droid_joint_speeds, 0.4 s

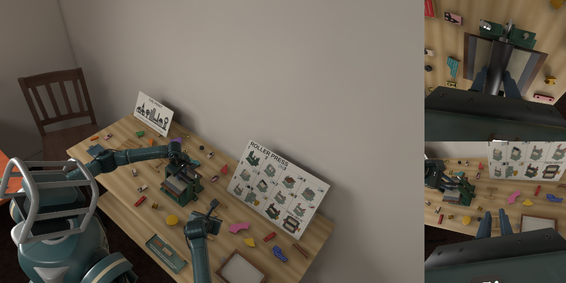R joints 94 80 -70 128 -96 69 30, 452 -273 271, 65 25 -71, 36 -93 -1, 18. L joints 81 7 -70 55 -116 92 -46, 617 50 110, 18 -1 -98, -98 0 -18, 35. Torso joints 356. Base. Camera -66 -662 1298, 57 44 -69, 65 -76 5

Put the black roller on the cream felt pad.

[0.00, 0.00, 0.00, 0.00, 0.00, 0.00, 0.00, 0.84, 0.01, 0.00, -0.02, 0.00, 0.01, -0.01, 0.01, 1.00, 0.000, 0.000, 0.000, 0.000]
